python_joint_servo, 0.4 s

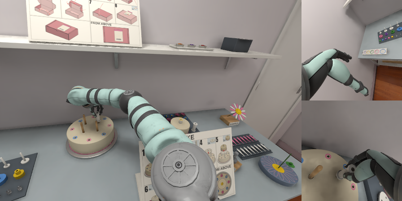R joints 77 62 -79 52 90 -100 131, 589 -535 154, 0 -3 -100, 4 -100 3, 12, tips 14 26 105, 20 49 106, 5 51 105. L joints 15 131 17 98 147 -86 48, 408 365 507, 0 0 -100, -100 0 0, 81, tips 13 10 103, 18 -89 104, 3 -90 105. Torso joints 280. Base. Head -66 27. Camera 78 -84 615, 32 -81 -48, -91 -41 8
right.servo_j([1.339, 1.074, -1.373, 0.907, 1.569, -1.752, 2.278])
right.gripper.move(0.012)
right.move_thumb(0.014, 0.026, 0.105)
right.move_index(0.020, 0.049, 0.106)
right.move_middle(0.005, 0.051, 0.105)
left.servo_j([0.266, 2.282, 0.300, 1.711, 2.563, -1.492, 0.830])
left.gripper.move(0.081)
left.move_thumb(0.013, 0.010, 0.103)
left.move_index(0.018, -0.089, 0.104)
left.move_middle(0.003, -0.090, 0.105)
torso.move(0.280)
base.move(0.000, 0.000, 0.000)
head.move(-1.149, 0.468)

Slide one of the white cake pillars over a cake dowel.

right.servo_j([1.315, 1.057, -1.375, 0.893, 1.547, -1.718, 2.277])
right.gripper.move(0.000)
right.move_thumb(0.014, 0.037, 0.102)
right.move_index(0.019, 0.044, 0.104)
right.move_middle(0.005, 0.046, 0.103)
head.move(-1.148, 0.468)
